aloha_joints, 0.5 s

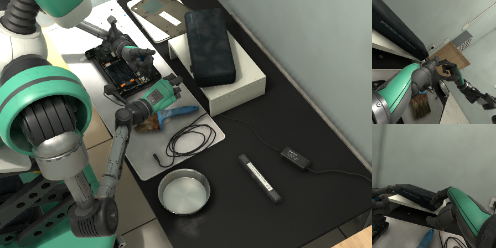R joints 29 23 -55 105 111 36 -69, 534 52 146, 57 48 -67, 79 -7 61, 32, tips 15 23 125, 24 70 125, 6 70 125, -10 40 66, -21 39 59. L joints 55 47 -68 61 -5 74 132, 482 160 131, -45 -89 4, -89 45 -2, 0, tips 67 -94 80, 23 -42 60, 5 -41 60, -12 -35 47, -29 -43 56. Torso joints 6. Camera 126 -988 1412, 24 56 -79, 88 -47 -6
[0.965, 0.819, -1.187, 1.061, -0.096, 1.284, 2.310, 0.00, 0.067, -0.094, 0.080, 0.023, -0.042, 0.060, 0.005, -0.041, 0.060, -0.012, -0.035, 0.047, -0.029, -0.043, 0.056, 0.506, 0.406, -0.960, 1.837, 1.937, 0.629, -1.211, 0.33, 0.015, 0.023, 0.125, 0.024, 0.070, 0.125, 0.006, 0.070, 0.125, -0.010, 0.040, 0.066, -0.021, 0.039, 0.059, 0.006]

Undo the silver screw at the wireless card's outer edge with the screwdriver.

[1.112, 0.679, -1.280, 0.787, -0.252, 1.591, 2.368, 0.00, 0.065, -0.096, 0.079, 0.023, -0.045, 0.056, 0.005, -0.044, 0.056, -0.012, -0.037, 0.046, -0.029, -0.044, 0.055, 0.507, 0.405, -0.960, 1.836, 1.938, 0.629, -1.212, 0.33, 0.015, 0.023, 0.124, 0.024, 0.069, 0.125, 0.006, 0.070, 0.125, -0.010, 0.041, 0.066, -0.021, 0.039, 0.059, 0.006]
